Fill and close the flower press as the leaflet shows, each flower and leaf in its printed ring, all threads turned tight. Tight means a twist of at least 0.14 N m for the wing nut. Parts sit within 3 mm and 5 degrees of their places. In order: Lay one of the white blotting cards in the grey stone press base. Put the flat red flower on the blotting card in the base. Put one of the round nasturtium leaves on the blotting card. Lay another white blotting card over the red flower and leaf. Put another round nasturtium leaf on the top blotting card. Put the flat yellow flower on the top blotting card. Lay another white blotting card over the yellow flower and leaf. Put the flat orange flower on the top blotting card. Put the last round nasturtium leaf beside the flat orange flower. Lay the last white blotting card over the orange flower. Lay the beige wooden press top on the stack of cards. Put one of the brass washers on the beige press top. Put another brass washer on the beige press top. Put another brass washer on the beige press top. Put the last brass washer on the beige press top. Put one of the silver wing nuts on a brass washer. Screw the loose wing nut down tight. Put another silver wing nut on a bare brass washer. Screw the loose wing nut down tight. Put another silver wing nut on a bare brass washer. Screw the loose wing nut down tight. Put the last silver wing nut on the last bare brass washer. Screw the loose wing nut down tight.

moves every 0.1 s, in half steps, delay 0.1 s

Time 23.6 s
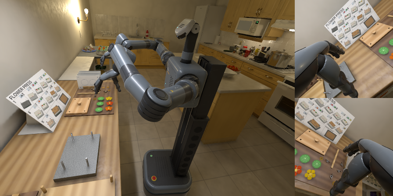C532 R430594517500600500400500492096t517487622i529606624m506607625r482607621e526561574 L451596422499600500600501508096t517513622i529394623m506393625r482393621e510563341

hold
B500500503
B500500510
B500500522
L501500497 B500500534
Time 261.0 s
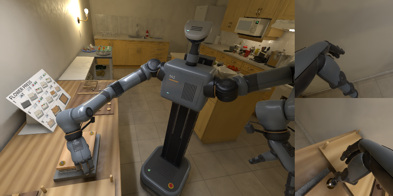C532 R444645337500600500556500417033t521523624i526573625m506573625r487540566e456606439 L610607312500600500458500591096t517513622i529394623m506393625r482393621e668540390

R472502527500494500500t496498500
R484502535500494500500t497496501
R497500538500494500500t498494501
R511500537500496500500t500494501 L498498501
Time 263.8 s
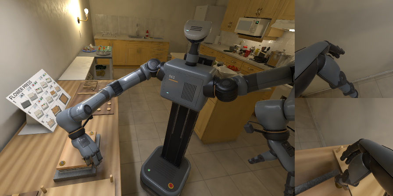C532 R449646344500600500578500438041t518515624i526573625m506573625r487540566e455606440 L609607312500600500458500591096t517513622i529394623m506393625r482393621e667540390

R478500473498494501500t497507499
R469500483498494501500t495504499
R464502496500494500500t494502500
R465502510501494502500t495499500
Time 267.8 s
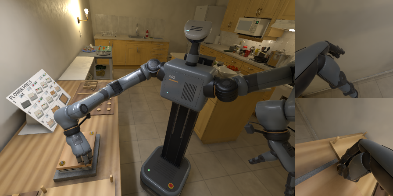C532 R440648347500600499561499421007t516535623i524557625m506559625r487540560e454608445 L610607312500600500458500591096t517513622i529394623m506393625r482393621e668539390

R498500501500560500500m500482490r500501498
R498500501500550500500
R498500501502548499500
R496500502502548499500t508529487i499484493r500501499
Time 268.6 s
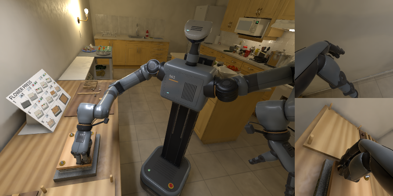C532 R440648347500600499489499401007t514535623i524556625m506560625r487542557e455615459 L610607312500600500458500591096t517513622i529394623m506393625r482393621e668539390

R497500503500530500500
R498500501500498500500t511530486m500480489
hold
hold
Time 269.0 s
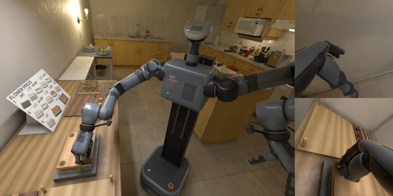C532 R441648347500600498479498402007t513535623i524556624m506561625r486543556e456617459 L610607312500600500458500591096t517513622i529394623m506393625r482393621e668539390

hold
hold
Rt509526489i499488495m500483491
Rt504511497i500495498m500492497
Rt500499500i500501500m500501500
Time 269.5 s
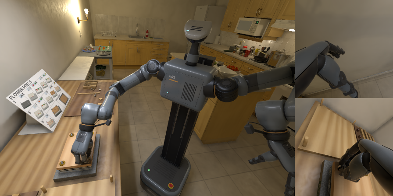C532 R441648347500600498480498402007t515534623i524556624m506561625r486543556e456617460 L610607312500600500458500591096t517513622i529394623m506393625r482393621e667539390

Ri500501500
Rt500499500i500502500m500501500
Rt500498500i500502500m500502500
Rt500496500i500505500m500504500r500500501
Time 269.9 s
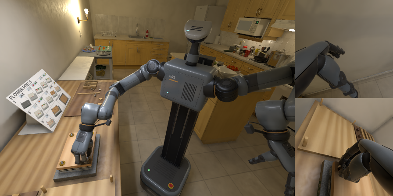C532 R441648347500600498479498402012t514532623i525558625m506563626r486543556e456617459 L610607312500600500458500591096t517513622i529394623m506393625r482393621e668539390

R498498501t501492500i501511500m500508499r500499505
Rt502494500i501512499m500506499
Ri501506500m500502499r500499505
Rt502499500i500501500m500499500r500499505
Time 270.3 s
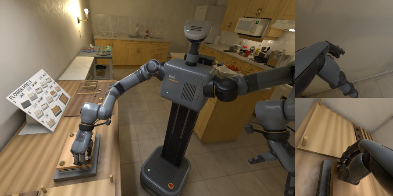C532 R440648347500600499479499402028t515525623i526570624m506570625r487542561e456616460 L610607312500600500458500591096t517513622i529394623m506393625r482393621e667539390

R502500499r500499504
R502498499i500499500m500499500r500499503
R501476502r500499502
R497450508
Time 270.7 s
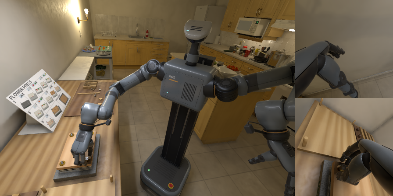C532 R440647347500600499479499402028t517525623i526569624m506569625r487541566e456616459 L610607312500600500458500591096t517513622i529394623m506393625r482393621e667539390

R484444535500508500500
R472456568500516500500
R460478597500522500500
R455498610502526499500
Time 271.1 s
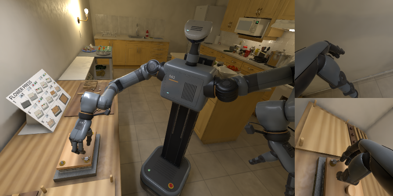C532 R436637357499600498471498404028t517525623i526569624m506569625r487540567e453613465 L610607312500600500458500591096t517513622i529394623m506393625r482393621e668539390

R453508615502526499500
R453510615502526499500
R454512617502528499500
R456512616502528499500
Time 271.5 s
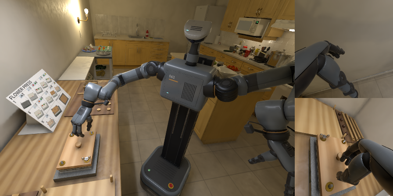C532 R427638381500600498453498412028t517525623i526569624m506569625r487540567e455612487 L610607312500600500458500591096t517513622i529394623m506393625r482393621e668539390

R456512618502528499500
R458512617502526499500
R459512619503526501500
R462512620503528501500
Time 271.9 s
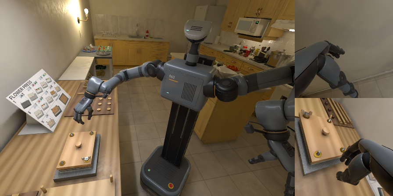C532 R418640406500600499437499423028t517525623i526569624m506569625r487540567e463609507 L610607312500600500458500591096t517513622i529394623m506393625r482393621e668539390

R463512620502528499500
R464512621500528500500
R465512623500528500500
R468512624502528499500
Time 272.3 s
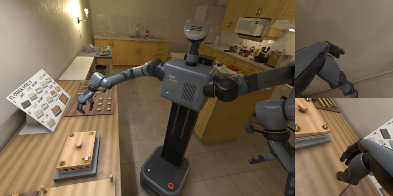C532 R410642432499600498422498437028t517525623i526569624m506569625r487540567e476610521 L610607312500600500458500591096t517513622i529394623m506393625r482393621e668539390

R469512623502528499500
R471512623503528501500
R474512624503528501500
R474512624502528499500
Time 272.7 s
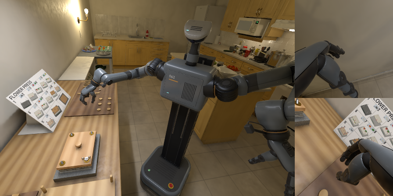C532 R404645458499600499411498454028t517525623i526569624m506569625r487540567e490612530 L610607312500600500458500591096t517513622i529394623m506393625r482393621e668539390

R476510623502526499500
R478510624502526499500
R480510623502526499500
R482510623500528500500
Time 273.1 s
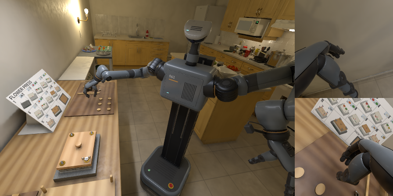C532 R399647484499600500404499472028t517525623i526569624m506569625r487540567e500612534 L610607312500600500458500591096t517513622i529394623m506393625r482393621e668539390

R481512621500526500500
R483514615503524501500
R487522583503518501500
R492536549502512499500
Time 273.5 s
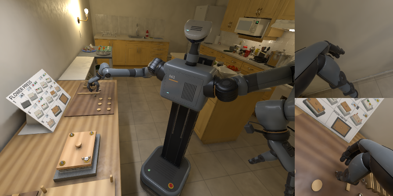C532 R395650509499600500400499490028t517525623i526569624m506569625r487540567e506612535 L610607312500600500458500591096t517513622i529394623m506393625r482393621e668539390

R497530519e502502499
hold
R499500498501500502500
hold
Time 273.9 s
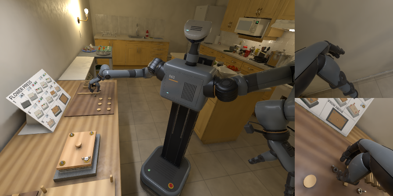C532 R394654513500600500400500494028t517525623i526569624m506569625r487540567e507612535 L610607312500600500458500591096t517513622i529394623m506393625r482393621e668539390

R500500500
hold
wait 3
R501500497
hold
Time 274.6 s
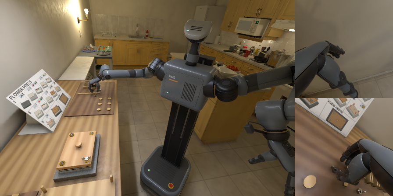C532 R394654513499600500400499494028t517525623i526569624m506569625r487540567e507613535 L610607312500600500458500591096t517513622i529394623m506393625r482393621e668539390

hold
hold
R498516501
R494534502
R496540502497500499500
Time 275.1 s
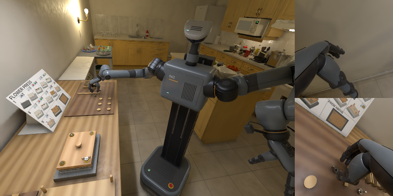C532 R394656513499600500400499494028t517525623i526569624m506569625r487540567e507613535 L610607312500600500458500591096t517513622i529394623m506393625r482393621e668539390

R498536501
R501530502
R501522502
hold
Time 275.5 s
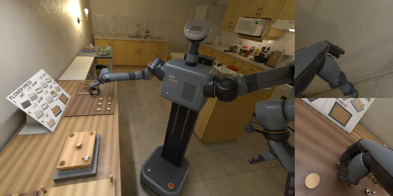C532 R394663513500600499400500494028t517525623i526569624m506569625r487540567e507616533 L610607312500600500458500591096t517513622i529394623m506393625r482393621e668539390

hold
hold
R500500500t500504500i500496500m500495500
hold
Ri500496500m500495500
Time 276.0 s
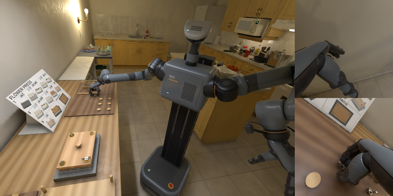C532 R394665513500600499400500494026t517525623i525568624m506568625r487540567e507616533 L610607312500600500458500591096t517513622i529394623m506393625r482393621e668539390

Rt500503500i500496500m500495500
Ri500496500m500495500
Rt500503500i500496500m500495500
Rt500503500i500496500m500495500
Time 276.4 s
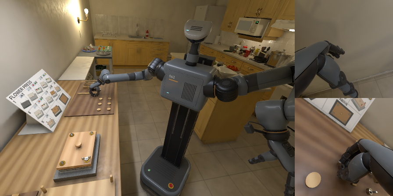C532 R394665513500600499400500494015t517530623i525563624m506561625r487540567e507616533 L610607312500600500458500591096t517513622i529394623m506393625r482393621e668539390

Rt500503500i500495500m500495500
Rt500499500i500497500m500497500
Rt500504499i500499499m500499499
Rt501509498i500498499m500497498r500500497
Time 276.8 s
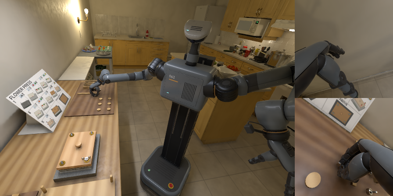C532 R394665513500600499400499494011t517530624i525559625m506556625r487540567e507616533 L610607312500600500458500591096t517513622i529394623m506393625r482393621e668539390

Rt501513496i500496498m500496497
Rt501511497r500500497
Ri499493498m500495498r500500497
Rr500500497
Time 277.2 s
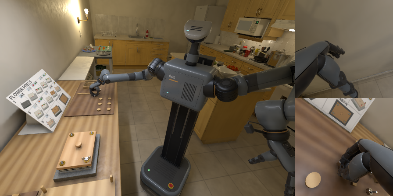C532 R394665513500600499400500494008t517533623i525560624m506556624r487540564e507616533 L610607312500600500458500591096t517513622i529394623m506393625r482393621e668539390

Rr500500497
Rt501510497r500500497
R500486496
R500462489r500501498
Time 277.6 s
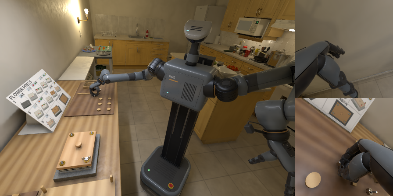C532 R394665513500600499400500494008t517533623i525559625m506555624r487540560e507616533 L610607312500600500458500591096t517513622i529394623m506393625r482393621e668539390

R504450464500496500500
R508456425500492500500
R509466397500488500500r500501499
R509474383500486500500
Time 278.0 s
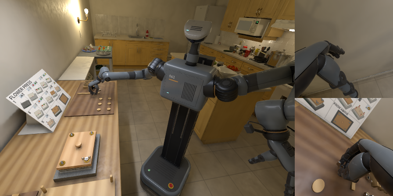C532 R395656505499600499400499491008t517533623i525559625m506555624r487541558e506615533 L610607312500600500458500591096t517513622i529394623m506393625r482393621e667539390

R511478381502486499500e465500489
R511478381500486500500
R511476381500486500500
R511476381500486500500
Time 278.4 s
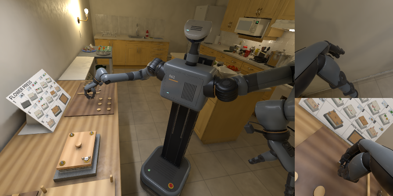C532 R397651480499600500402499481008t517533623i525559625m506555624r487542557e498616531 L610607312500600500458500591096t517513622i529394623m506393625r482393621e668539390

R511478381500486500500
R511478382499486498500
R511476382497484499500e435492464
R511476382498484501500
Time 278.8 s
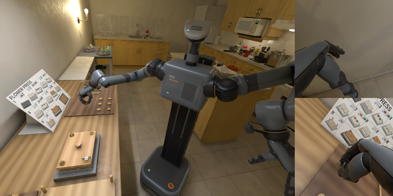C532 R399646454500600500404500471008t517533623i525559625m506555624r487542557e486617524 L610607312500600500458500591096t517513622i529394623m506393625r482393621e668539390

R511478382500486500500
R509478381500486500500
R509478381500486500500
R511476381498486501500
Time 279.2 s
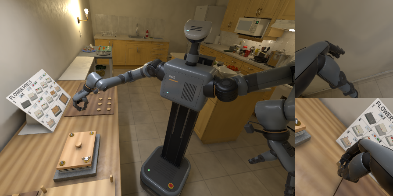C532 R401641429500600500408500461008t517533623i525559625m506555624r487542557e472615513 L610607312500600500458500591096t517513622i529394623m506393625r482393621e668539390

R513476382497486499500
R511476382497486499500
R511478382498486501500
R510480385498486501500
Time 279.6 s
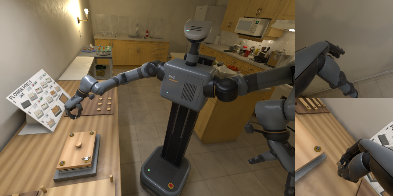C532 R404636404500600500412500452008t517533623i525559625m506555624r487542557e459613496 L610607312500600500458500591096t517513622i529394623m506393625r482393621e668539390

R509494407500488500500
R507516440498492501500
R504526472
R501516493
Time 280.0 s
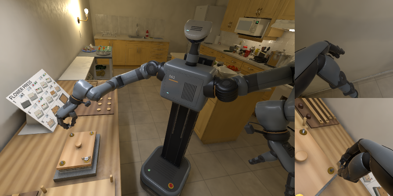C532 R405635384499600501417500445008t517533623i525559625m506555624r487542557e454613480 L610607312500600500458500591096t517513622i529394623m506393625r482393621e668539390

hold
hold
hold
R501514502
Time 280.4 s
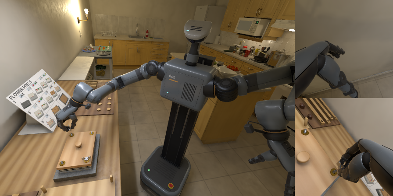C532 R405637383499600500417499444008t517533623i525559625m506555624r487542557e455614480 L610607312500600500458500591096t517513622i529394623m506393625r482393621e668539390

R500526504499498498500
R500528504
R500518500
R500512500
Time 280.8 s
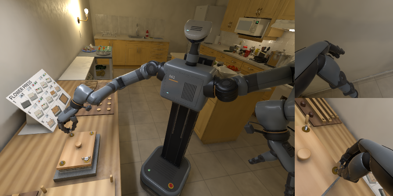C532 R405641383500600499417500444008t517533623i525559625m506555624r487542557e456615481 L610607312500600500458500591096t517513622i529394623m506393625r482393621e668539390

R500504500
hold
hold
hold
R500504500
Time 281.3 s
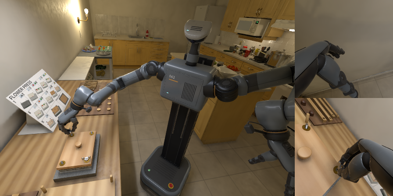C532 R405643383500600499417500444008t517533623i525559625m506555624r487542557e456616481 L610607312500600500458500591096t517513622i529394623m506393625r482393621e668539390

R500508500501500502500
R500510500
R500510500i499492497m500497499r500501499
R501512502
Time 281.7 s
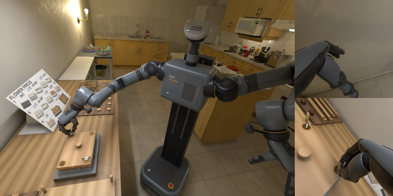C532 R405644383499600499417499444008t517533623i525559625m506555624r487542557e456616481 L610607312500600500458500591096t517513622i529394623m506393625r482393621e668539390

R498514501
hold
R500500500
hold
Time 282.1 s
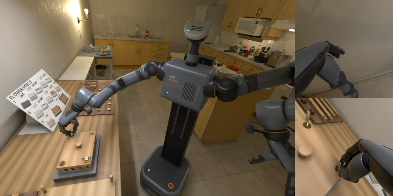C532 R405646383499600499417499444008t517532623i525558624m506555624r486543556e457617481 L610607312500600500458500591096t517513622i529394623m506393625r482393621e668539390

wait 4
R501500502i500494498
Rt500505499i500497499m500499499
Rt500499500i500499500m500500499
R501498502i500501500m500501500
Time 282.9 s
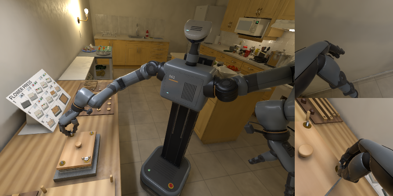C532 R406646383499600500417499444010t517531623i525560625m506556624r486543556e457617481 L610607312500600500458500591096t517513622i529394623m506393625r482393621e668539390

Rt500498500i500501500m500502500
R500496500t500498500i500502500m500502500
R497494497499500498500t500496500i500503500m500504500
R493494494t500491500i501510499m500514500r500498504
R497496482500498500500t500491500i501510500m500514500r500497506
R500498470500496500500t500495500r500498508
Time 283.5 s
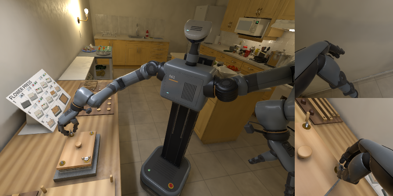C532 R405645383500600499417500444021t517526623i525565624m506563624r487542557e456616481 L610607312500600500458500591096t517513622i529394623m506393625r482393621e668539390

R496498465500496500500
R487500469500496500500r500500504
R475500478500494500500
R469500489t501502500
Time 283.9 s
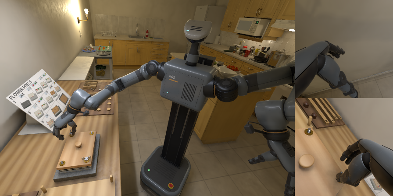C532 R404645376500600500419500441036t516519623i526572625m506572624r487540565e455616474 L610607312500600500458500591096t517513622i529394623m506393625r482393621e668539390

R466500501498496501500r500500501
R469500513501494502500t500505500
R477500527501494502500t498505500
R486500534500496500500
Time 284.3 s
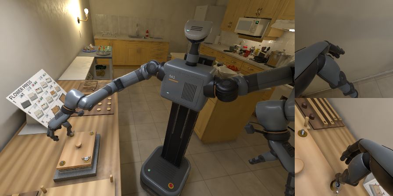C532 R398644376500600500421500438036t519520624i526572625m506572624r487540567e454614472 L610607312500600500458500591096t517513622i529394623m506393625r482393621e668539390

R500502537500496500500t497501500
R514502533500494500500t497499500
R525502524500494500500t497497500
R533500512500494500500t498495500
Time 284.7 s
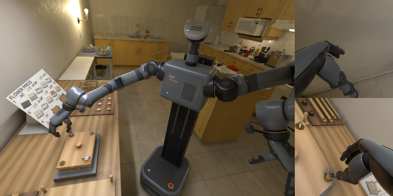C532 R397644382500600500424500436030t517526623i526572625m506572624r487540567e454614479 L610607312500600500458500591096t517513622i529394623m506393625r482393621e668539390

R536500498500494500500
R532500484t500495500
R524502475500496500500t501496500
R514500466500494500500t502497500 L502500499
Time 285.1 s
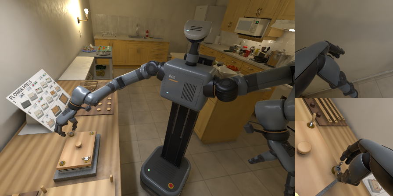C532 R404645383500600500426499433034t514522623i526572625m506572624r487540567e456615482 L609607312500600500458500591096t517513622i529394623m506393625r482393621e667539390

R500500463499494498500
R489500468500496500500t504501501
R477500477500496500500
R470500486500496500500t503505500
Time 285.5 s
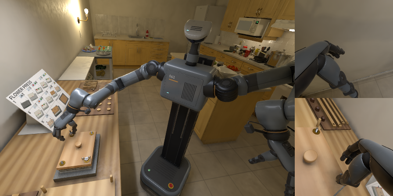C532 R404645376500600500429500430040t515516624i526572625m506572624r487540567e455615476 L610607312500600500458500591096t517513622i529394623m506393625r482393621e668539390

R466500501500496500500t502507500 L497500499
R467500514498496501500t500508499
R474500526498494501500 L498500501
R484500535t497505499
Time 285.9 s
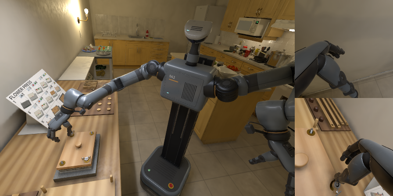C532 R399645375500600500431500428036t520520624i526572625m506572624r487540567e454614473 L610607312500600500458500591096t517513622i529394623m506393625r482393621e668539390

R498502538500496500500t496502500
R511502537500494500500t495499500
R524502527502494499500t496496500
R531502513502494499500t498494500e503496527
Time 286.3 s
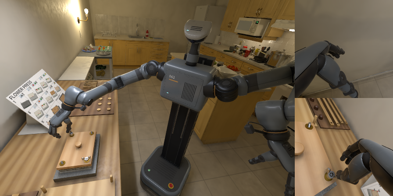C532 R398645381500600499434499425028t517527623i526572625m506572624r487540567e454613480 L610607312500600500458500591096t517513622i529394623m506393625r482393621e668539390

R535500496500494500500t499494501
R533500486t500494501
R527500476500496500500t501495501
R515500468500494500500t502497500
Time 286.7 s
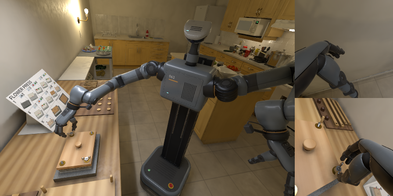C532 R404645382500600500437500423034t514521623i526572625m506572624r487540567e455613483 L609607312500600500458500591096t517513622i529394623m506393625r482393621e667540390

R502500464500494500500t503499500 L502500499
R490500465500496500500t504501500
R478500474500496500500t504503500
R470500485500496500500t503505500
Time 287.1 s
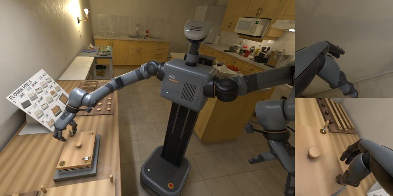C532 R405645376500600500440500420040t515516624i526572625m506572624r487540567e454613477 L610607312500600500458500591096t517513622i529394623m506393625r482393621e668539390

R466500501498496501500t501507500 L498500501
R467500514498496501500t500508500
R474500526500494500500t498507499
R483500533t497504499
